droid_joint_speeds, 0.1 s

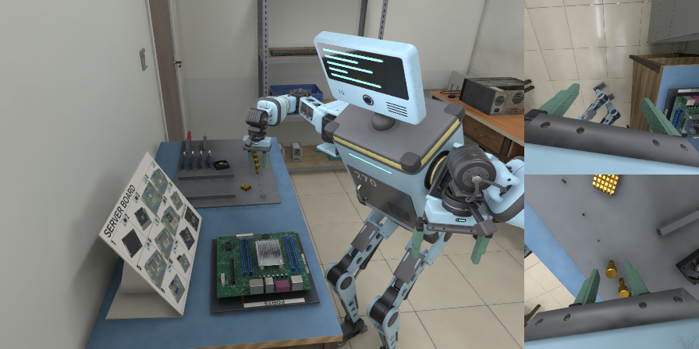R joints 119 112 -84 134 -87 91 -23, 276 -484 52, 0 0 -100, 72 -70 0, 44. L joints 152 75 -87 118 113 -114 93, 380 379 225, -1 0 -100, 71 -71 -1, 110. Torso joints 330. Base. Camera 1043 647 751, -50 -72 -48, -82 58 -1

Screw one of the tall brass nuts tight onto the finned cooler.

[0.00, 0.00, -0.01, 0.00, 0.00, -0.01, -0.01, 0.96, 0.00, 0.00, 0.00, 0.00, 0.00, 0.00, 0.00, 0.00, 0.000, 0.000, 0.000, 0.00]
